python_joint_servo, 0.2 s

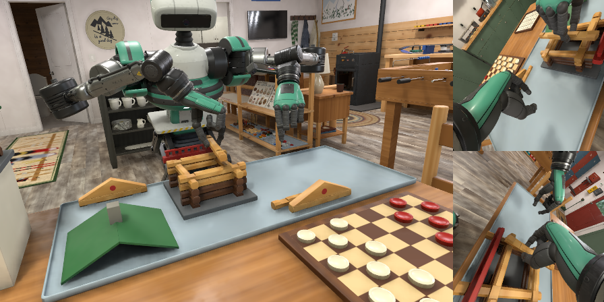R joints 87 46 -65 97 98 -70 -35, 548 -85 129, 6 2 -100, 16 99 3, 5, tips 15 33 124, 16 61 125, 7 45 63, -10 42 56, -22 42 51. L joints 101 51 -83 107 75 -60 24, 572 105 121, 0 -1 -100, -82 58 0, 13, tips 15 -27 125, 16 -66 126, 6 -43 74, -10 -40 66, -21 -39 60. Torso joints 153. Base. Camera 1216 -326 340, -88 36 -32, 40 91 -6
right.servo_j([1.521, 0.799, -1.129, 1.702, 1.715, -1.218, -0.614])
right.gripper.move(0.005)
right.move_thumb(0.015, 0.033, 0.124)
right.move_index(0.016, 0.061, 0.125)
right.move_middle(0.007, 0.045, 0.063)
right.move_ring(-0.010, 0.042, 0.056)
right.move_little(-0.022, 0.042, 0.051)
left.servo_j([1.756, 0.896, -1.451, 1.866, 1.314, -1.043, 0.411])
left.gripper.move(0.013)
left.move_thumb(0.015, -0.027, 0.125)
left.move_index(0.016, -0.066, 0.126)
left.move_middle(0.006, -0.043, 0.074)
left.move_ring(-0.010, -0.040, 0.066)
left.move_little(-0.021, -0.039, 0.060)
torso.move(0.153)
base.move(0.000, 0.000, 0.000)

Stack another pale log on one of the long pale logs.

right.servo_j([1.501, 0.727, -1.136, 1.634, 1.741, -1.245, -0.755])
right.gripper.move(0.000)
right.move_thumb(0.015, 0.040, 0.122)
right.move_index(0.017, 0.053, 0.123)
right.move_ring(-0.010, 0.041, 0.056)
right.move_little(-0.021, 0.042, 0.051)
left.move_index(0.015, -0.067, 0.126)
left.move_little(-0.021, -0.039, 0.059)
